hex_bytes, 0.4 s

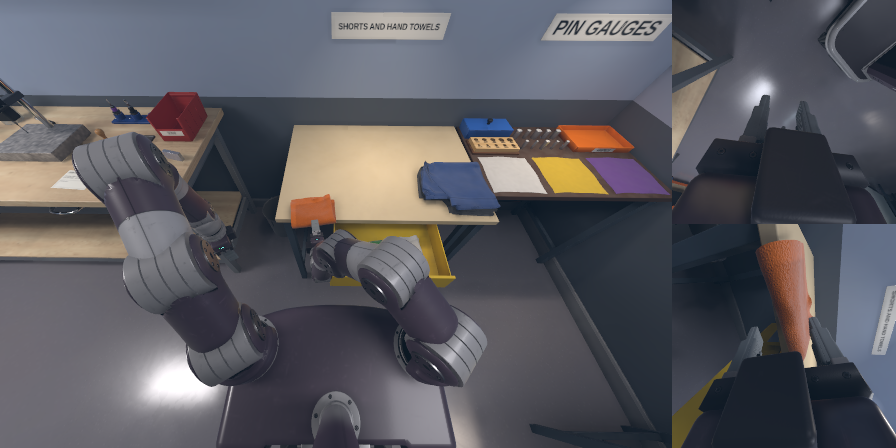R -83 787 499, -16 27 95, -3 -96 27, 68. L -362 697 353, 0 100 1, 50 1 -87, 40. Base. Head 0 56. Camera 1594, 0 83 56, 100 0 0

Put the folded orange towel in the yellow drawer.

8028B598E8047FB7F372A80080080080080080093C800800800800800
